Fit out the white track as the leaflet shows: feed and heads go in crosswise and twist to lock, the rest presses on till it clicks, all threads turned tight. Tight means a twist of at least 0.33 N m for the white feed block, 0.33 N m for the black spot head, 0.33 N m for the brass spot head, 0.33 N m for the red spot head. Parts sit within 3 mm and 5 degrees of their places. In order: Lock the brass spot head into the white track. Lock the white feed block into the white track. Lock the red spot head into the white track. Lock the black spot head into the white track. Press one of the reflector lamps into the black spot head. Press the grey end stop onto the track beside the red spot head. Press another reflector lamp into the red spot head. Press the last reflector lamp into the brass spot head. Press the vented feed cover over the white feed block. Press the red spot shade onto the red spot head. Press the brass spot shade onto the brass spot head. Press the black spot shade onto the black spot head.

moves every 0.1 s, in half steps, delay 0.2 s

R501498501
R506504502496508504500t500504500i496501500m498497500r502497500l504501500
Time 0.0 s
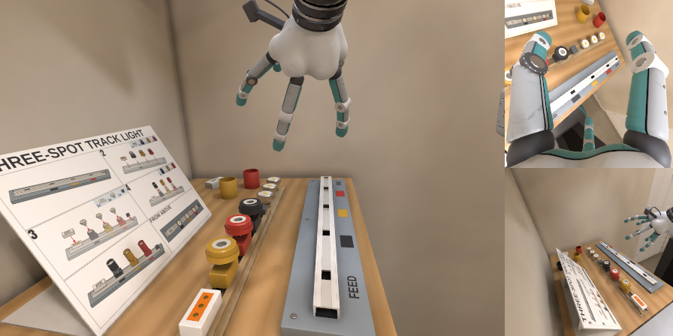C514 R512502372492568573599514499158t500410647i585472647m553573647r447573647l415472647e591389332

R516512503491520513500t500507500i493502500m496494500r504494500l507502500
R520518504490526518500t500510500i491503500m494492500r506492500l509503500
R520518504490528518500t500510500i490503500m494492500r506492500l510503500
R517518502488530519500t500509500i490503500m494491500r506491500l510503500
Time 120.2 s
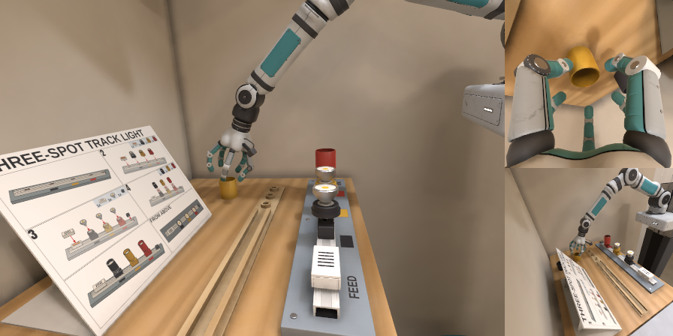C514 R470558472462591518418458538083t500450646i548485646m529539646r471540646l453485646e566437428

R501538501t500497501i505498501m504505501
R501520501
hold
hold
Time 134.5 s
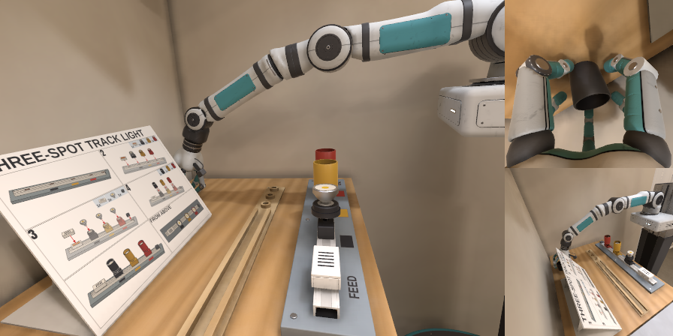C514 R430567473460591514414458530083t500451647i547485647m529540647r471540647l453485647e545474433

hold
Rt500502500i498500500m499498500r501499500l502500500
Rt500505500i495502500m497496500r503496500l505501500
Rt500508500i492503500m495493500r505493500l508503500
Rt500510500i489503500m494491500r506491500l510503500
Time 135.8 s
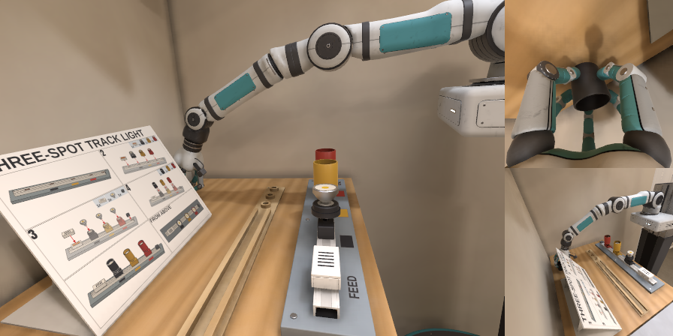C514 R430567473460591514414458530054t500465646i532490646m521528646r478528646l469489645e545474433

R511448494500498500500
R523426480501492499500t500535478
R541422467503488497500
R554424454505484497500
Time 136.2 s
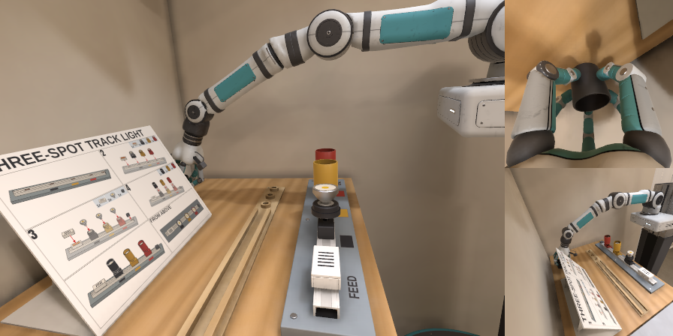C514 R432558471460591514413458527053t500466645i531490645m521528645r479528645l469490645e546461432

R562434446505480494500
R569444438505478494500
R573452436505478494500i454515463r531462464
R576458433505478494500
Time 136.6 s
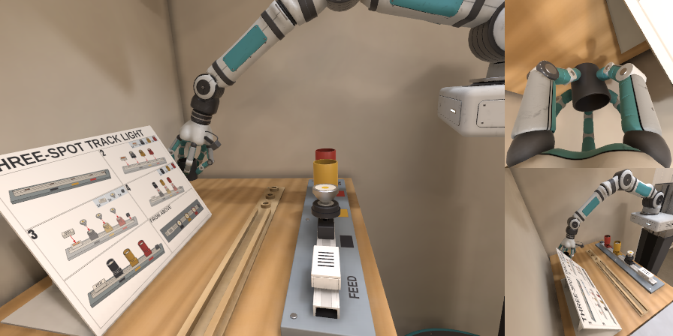C514 R445544459461591512410459513053t500466645i531490645m521528645r479527645l469490645e554434426

R575464431505476494500
R577468432504476493500
R577470432503478494500
R577474432504478496500
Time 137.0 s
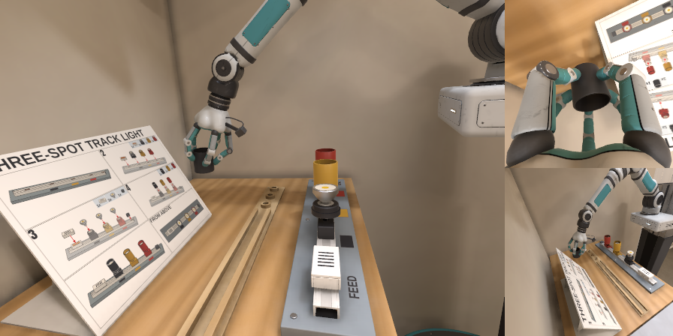C514 R461536444462592509407463495053t500466645i531489645m521528645r479528645l469490645e565417419

R578478430504478496500
R580480429501478496500
R578480430498476496500
R580482432497476495500
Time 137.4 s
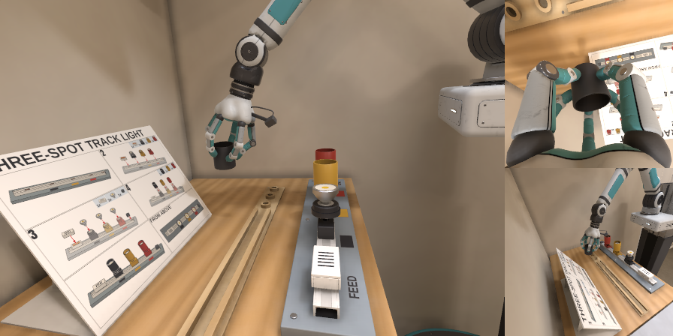C514 R476531430463593506408465480053t500466645i531489645m521528645r479528645l469490645e574407414

R578484430496476496500
R578488430494476497500
R578490430491474498500
R580492429490474496500
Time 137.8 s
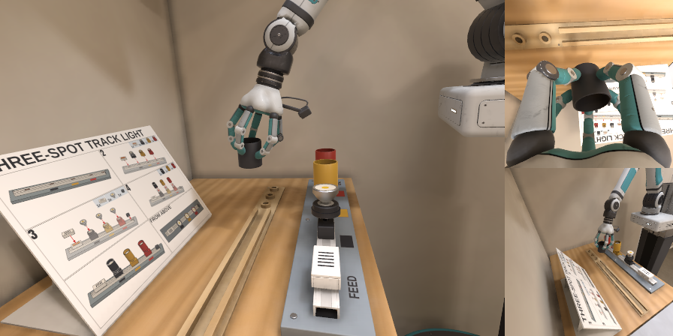C514 R493528414465594498413467464053t500466645i531489645m521528645r479528645l469490645e586399409

R580494429491476498500
R578496430493476496500
R578500430493476496500
R573504436494480497500
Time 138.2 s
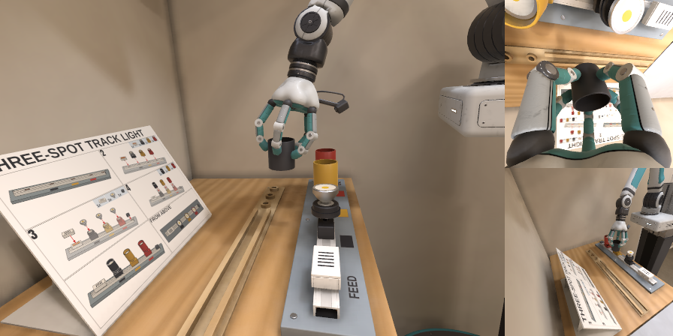C514 R511527398468594487420466450053t500466645i531489645m521528645r479528645l469490645e598393405

R562510446497484497500i455516463m469461463r531462464
R546516461497490497500
R528520477497496497500
R512514492
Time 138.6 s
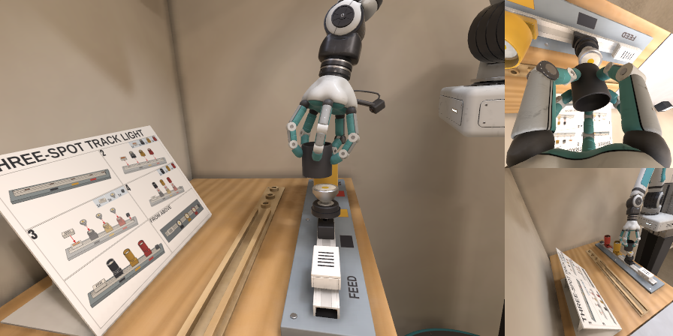C514 R526529384472594480427466441053t500466645i531490645m521528645r479528645l469490645e606390402

R504504498499500499500
hold
hold
hold
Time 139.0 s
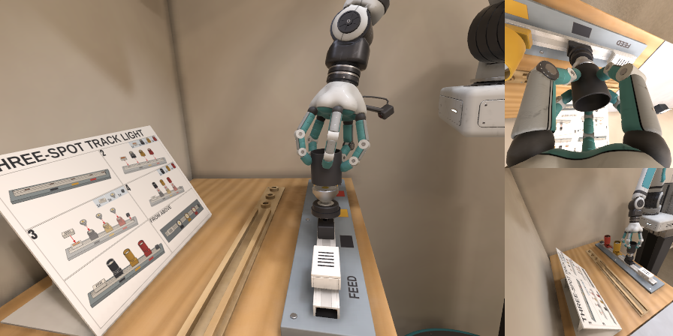C514 R528531382474594479427466441053t500466645i531490645m521528645r479528645l469490645e605391401

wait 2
R500500500
hold
Rm468461463r532462463
R503498503
hold
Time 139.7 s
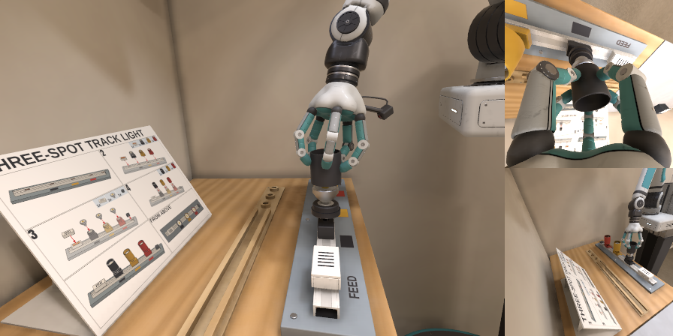C514 R528532382474594478427466441053t500466645i531490645m521528645r479528645l469490645e605391401

R501502501
R501512501499500501500
R502518504
R502520504
R503516503501502501500
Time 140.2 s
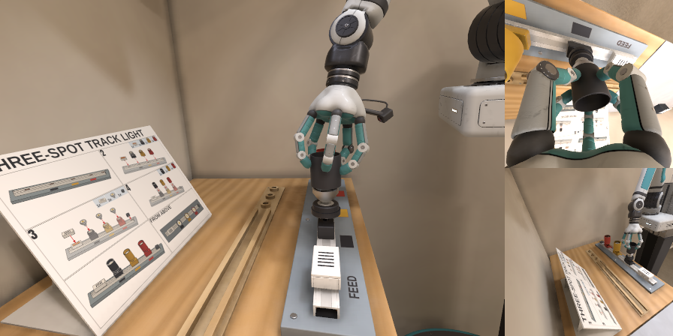C514 R528534382473594478427465441053t500466645i531490645m521528645r479528645l469490645e602392401

hold
hold
hold
R501514501
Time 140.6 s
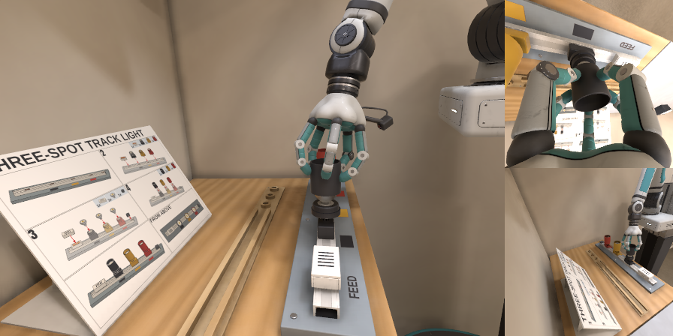C514 R528537382473594479427465441053t500466645i531490645m521528645r479528645l469490645e600392401

R501530501500498500500
R501532501
R501526501
R503514503r533463463l544514465
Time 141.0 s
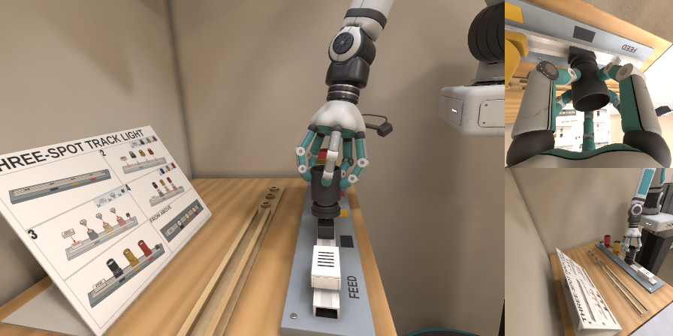C514 R528541382473594479427465441053t500466645i531490645m521528645r479528645l469490645e597394401

R504504501
hold
hold
R501504501
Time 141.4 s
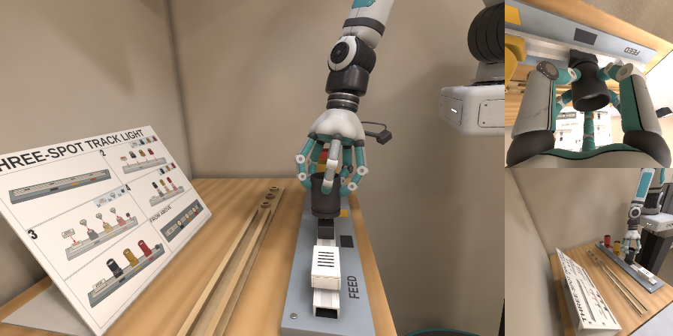C514 R528544382473594479427465441053t500466645i531490645m521528645r479528645l469490645e593395401

R501512501
R501516501
R503518503
R503524503t500533480m468461463l544513466
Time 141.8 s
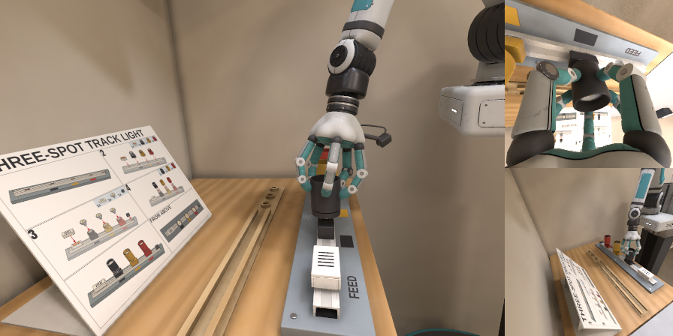C514 R527545382473594478427465441053t500467644i531490645m521529645r479529645l469491645e591396400

R501528501t500533480i454513465m470459464r529459464
hold
Rt500530482i455511467m470458463l544509468
hold
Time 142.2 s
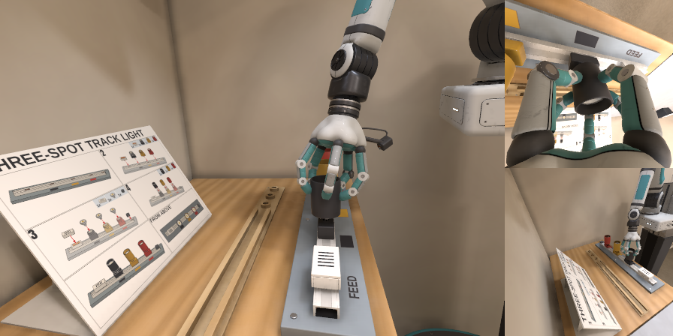C514 R528547383472594478428465441053t500470642i531494643m521531646r478530645l469494643e589397400

hold
R499516499
R499508499
R497500500
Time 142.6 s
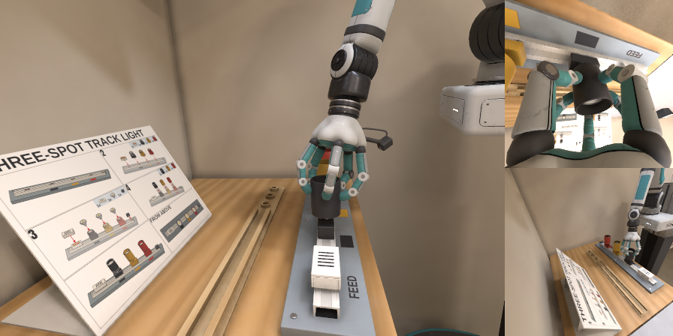C514 R528547383472594479428465440053t500471642i531494643m521531646r478530646l469494643e589397400

R497494500
R500492500
hold
hold
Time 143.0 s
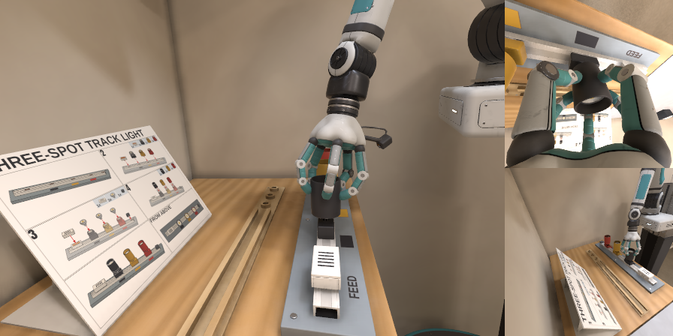C514 R528546383474594479427466440053t500469643i531493644m521530646r478529646l469493643e591397400

R500496500t500525487i463510477m475466475r525467476l536509478
R500498500t500509497i486504495m490487495r510487495l514504495
R500500500t500499500i499500500m500500501r500500501l501500500
Ri500500501l501500500
Rt500499499i500499500m500500499r500500499l500499500
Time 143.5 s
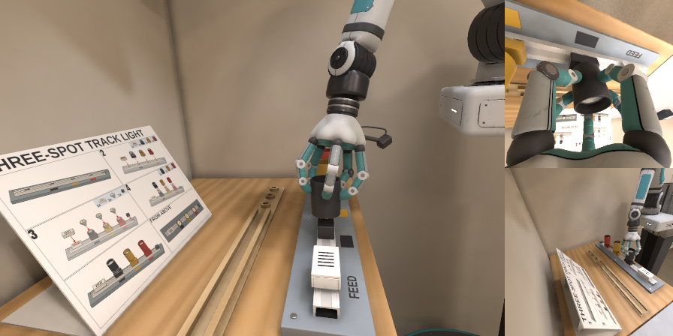C514 R528546383473594479427466440054t500469643i532493644m521530646r478529646l468493644e590396400

R500496500
R500478500t500498500i501499499m501501499r499501499l499499500
R500456500t500491501i508497500m504505499r496505499l492496500
R501434501499500501500t500484503i514494501m507509500r494509500l486494501
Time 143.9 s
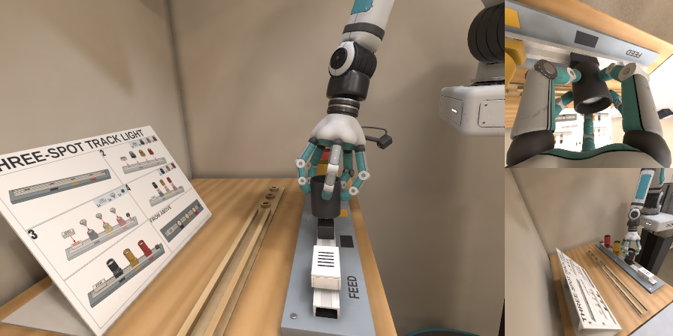C514 R528546382473594479427466440058t500466643i534492645m523532646r476531646l466492644e591396400

R500422503t500480503i516493502m508510501r493511501l484493502
R495414509499508504500t500484503i514494502m507510501r493511501l486494502
R487412518498516509500t500488501i512495501m507509500r493510500l488495501
R480420525499522513500t500491500i510496500m507509500r494510500l489496500
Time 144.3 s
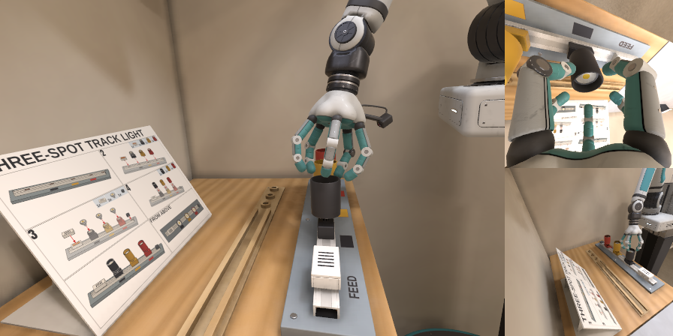C514 R527531383472593478427465441085t500448646i548485646m530540647r470540646l453486646e608390402

R473432530502528515500i507497500m505507500
R471444530505530518500
R469454531505528518500
R469460534502528518500
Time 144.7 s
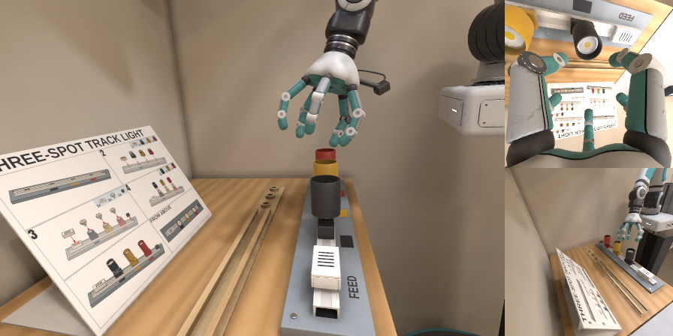C514 R523515388461591484422458453107t500438647i558481647m536549647r464550647l442482647e620388403

R467464537497528519500
R465470539493528520500
R465474539490526520500
R465480539487524521500
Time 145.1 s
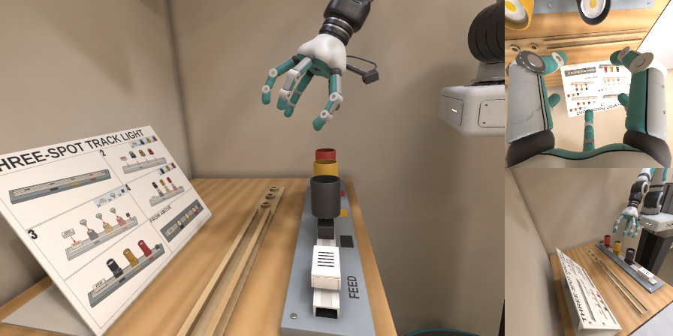C514 R515506395447584495421448469110t500437647i559481647m537551647r463551647l440481646e626387403

R463484542487526521500
R467490540488524519500
R472498534490518518500
R475504531491514516500
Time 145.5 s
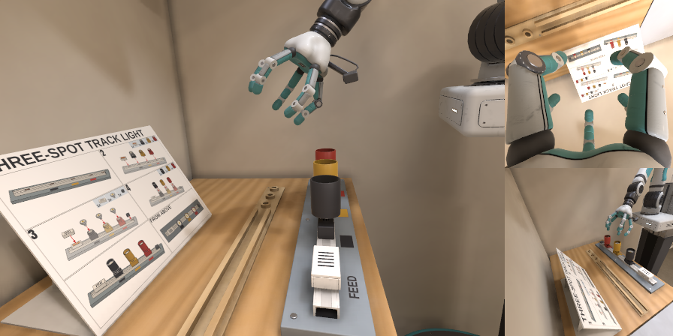C514 R506501403434575500425434490110t500437647i559481647m537551647r463551647l440481646e624388404

R479510527493510510500
R486518519497506506500
R495514512
R500506506
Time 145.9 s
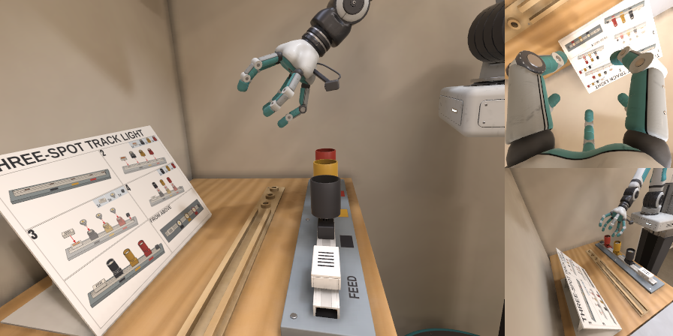C514 R500502410426568503432426503110t500437647i559481647m537551647r463551647l440481646e618388404

hold
hold
hold
hold
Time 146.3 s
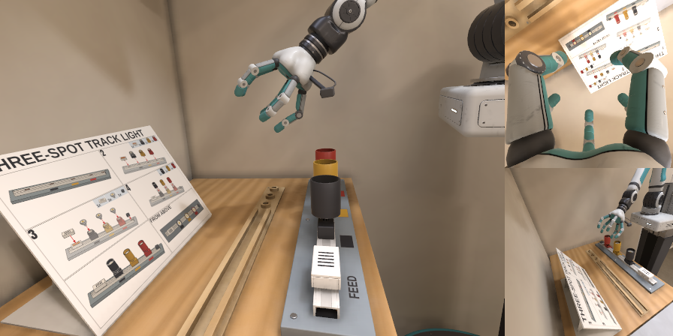C514 R498504411426567504433425504110t500437647i559481647m537551647r463551647l440481646e615389405

hold
hold
hold
hold
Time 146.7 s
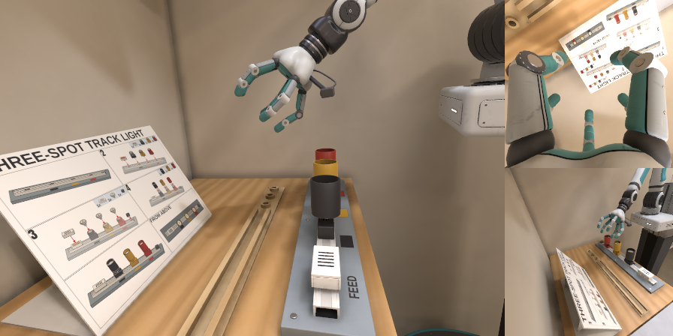C514 R498504411426567504433425504110t500437647i559481647m537551647r463551647l440481646e615389405

hold
hold
hold
hold
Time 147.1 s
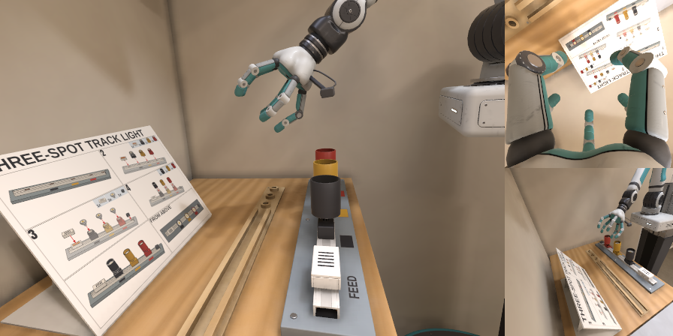C514 R498504411426567504433425504110t500437647i559481647m537551647r463551647l440481646e615389405

done
